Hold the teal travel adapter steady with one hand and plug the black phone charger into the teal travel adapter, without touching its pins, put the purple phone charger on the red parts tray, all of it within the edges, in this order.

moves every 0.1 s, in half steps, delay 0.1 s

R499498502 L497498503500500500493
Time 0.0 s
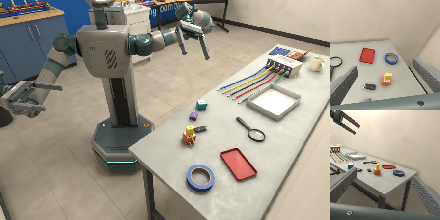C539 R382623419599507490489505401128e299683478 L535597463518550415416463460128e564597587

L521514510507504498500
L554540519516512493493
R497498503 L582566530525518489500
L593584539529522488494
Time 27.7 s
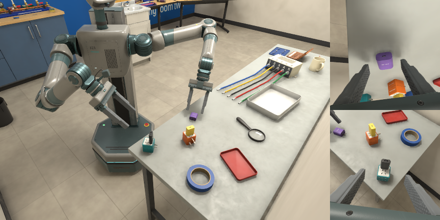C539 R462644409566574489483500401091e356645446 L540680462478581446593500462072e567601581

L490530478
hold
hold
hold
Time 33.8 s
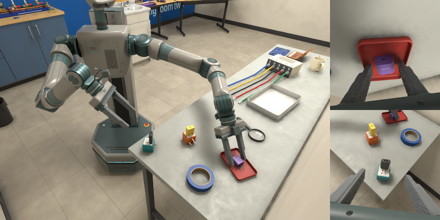C539 R462644409566574489483500401091e356645446 L579684382526581448590500544057e561631503

hold
L493462512
L488424521500500500511
L487392525
L488382524500500500521
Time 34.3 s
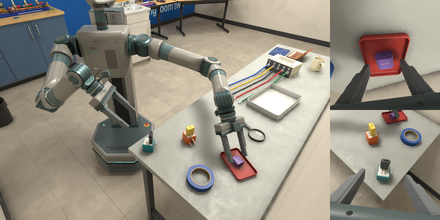C539 R462644409566574489483500401091e356645446 L578678384526581447590500544068e562630505

L491382516
L494388508
L496418502
L496454502
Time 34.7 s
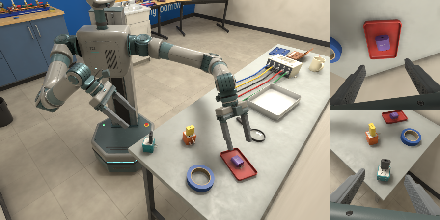C539 R462644409566574489483500401091e356645446 L576659386526581447590500544089e562624505

hold
hold
hold
hold
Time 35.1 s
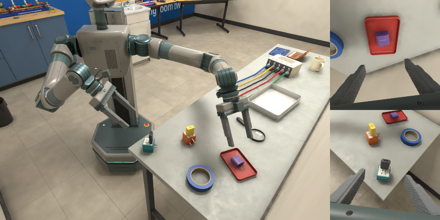C539 R462644409566574489483500401091e356645446 L576656386526581448590500544089e562623504

hold
hold
hold
hold
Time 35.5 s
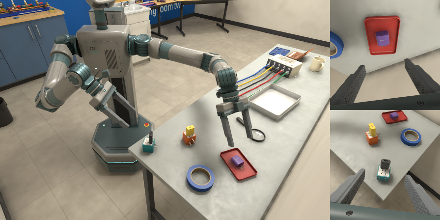C539 R462644409566574489483500401091e356645446 L576656386526581448590500544089e562623504

hold
hold
hold
hold
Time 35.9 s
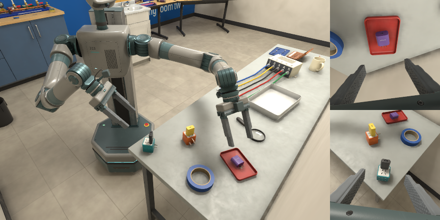C539 R462644409566574489483500401091e356645446 L576656386526581448590500544089e562623504

done
